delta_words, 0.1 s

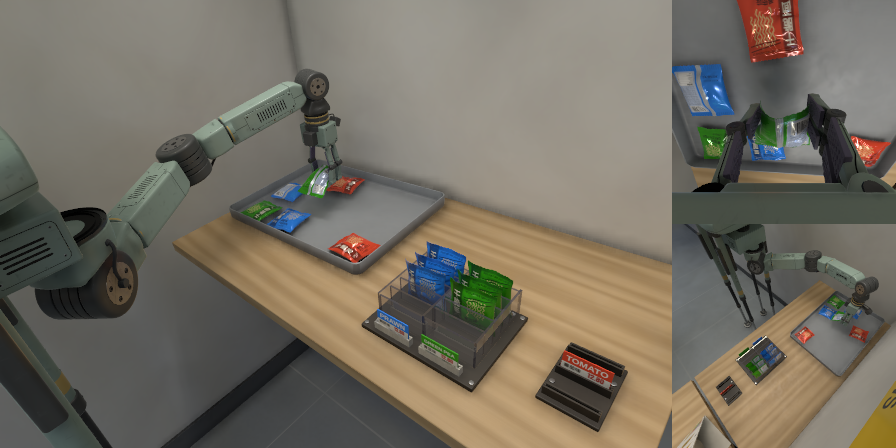R -94 513 1097, 0 100 1, 80 0 -61, 57. Base. Camera 1438, -7 53 85, 99 12 0

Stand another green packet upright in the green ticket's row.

R right 17 up 36 near 39 tipaway 2 cw 1 tipright 2 close 1 B500500500
